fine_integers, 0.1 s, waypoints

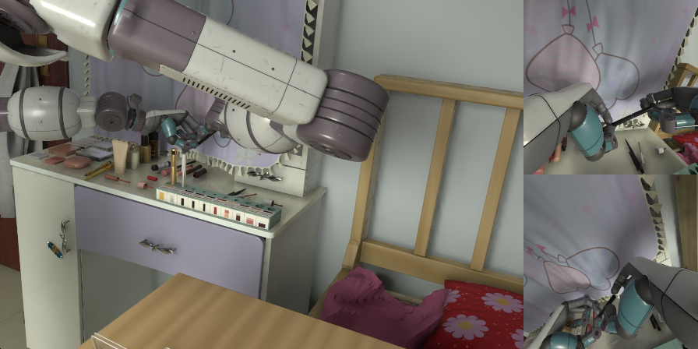R 706 -79 177, 25 82 -51, 93 -35 -10, 13, tips 24 34 133, 26 82 136, 8 54 92. L 722 -17 123, 20 -77 -60, -97 -5 -25, 0, tips 25 -46 134, 27 -68 136, 9 -56 79. Base. Camera -440 -879 551, 82 46 -33, 51 -86 8
70644,-7862,17728,-19142,-12452,-9990,1326,2417,3443,13301,2593,8177,13554,824,5440,9241,72180,-1708,12337,16904,-18180,10846,0,2458,-4592,13356,2732,-6812,13563,863,-5581,7912,0,0,0

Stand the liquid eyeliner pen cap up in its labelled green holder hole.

71300,-4673,15128,-19368,-12540,-9819,1257,2416,3427,13300,2581,8132,13544,824,5443,9254,72129,-1621,12401,16889,-18263,10847,0,2562,-5378,13073,2968,-5829,12958,860,-5582,7903,11,-50,-1
